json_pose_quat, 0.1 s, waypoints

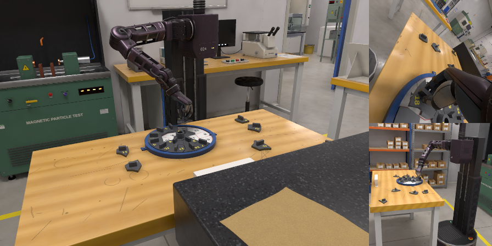R 340 -307 72, 5 -14 -99, 65 75 -7, 5, tips 13 29 105, 20 47 106, 5 47 105, -9 35 47, -18 35 42. Base. Camera 1317 -934 497, -78 50 -36, 55 83 -3
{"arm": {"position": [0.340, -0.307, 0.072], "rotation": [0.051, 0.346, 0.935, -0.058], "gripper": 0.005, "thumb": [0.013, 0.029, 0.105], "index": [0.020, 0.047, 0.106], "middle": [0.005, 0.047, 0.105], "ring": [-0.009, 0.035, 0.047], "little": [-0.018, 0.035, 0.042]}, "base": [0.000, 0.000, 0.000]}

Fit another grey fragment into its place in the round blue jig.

{"arm": {"position": [0.340, -0.306, 0.052], "rotation": [0.061, 0.343, 0.937, -0.025], "gripper": 0.000, "thumb": [0.014, 0.042, 0.101], "index": [0.019, 0.040, 0.103], "middle": [0.005, 0.040, 0.102], "ring": [-0.008, 0.035, 0.048], "little": [-0.018, 0.034, 0.043]}}
